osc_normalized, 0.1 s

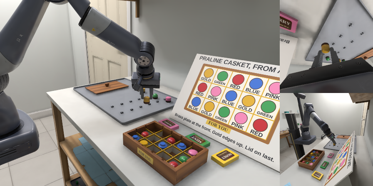R 585 -194 89, 37 30 -88, -64 77 -1, 27. Base. Camera 9 -754 393, 65 68 -34, 72 -69 1

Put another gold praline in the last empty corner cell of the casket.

[-0.085, -0.110, 0.013, 0.000, 0.000, 0.000, 0.56, 0.000, 0.000, 0.000]
